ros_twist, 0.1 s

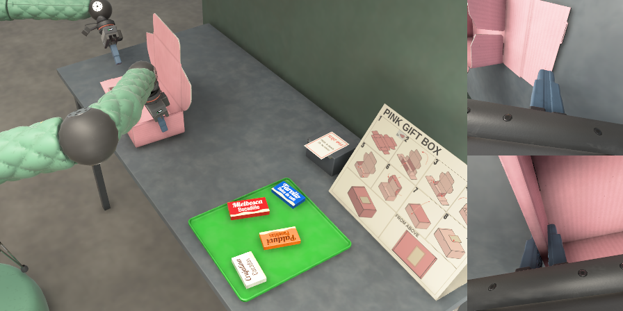R 807 -80 54, 20 0 -98, -2 100 0, 9. L 796 374 56, 1 -71 -71, -1 70 -71, 0. Base. Camera 438 -1348 1077, 33 67 -66, 90 -45 -1

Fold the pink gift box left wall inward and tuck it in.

right_twist: {linear: {x: 0.003, y: -0.014, z: -0.003}, angular: {x: 0.26, y: 0.01, z: 0.00}}
right_gripper: {position: 0.001}
left_twist: {linear: {x: -0.017, y: 0.028, z: -0.085}, angular: {x: 0.00, y: 0.00, z: 0.00}}
left_gripper: {position: 0.000}
cmd_vel: {linear: {x: 0.000, y: 0.000}, angular: {z: 0.00}}
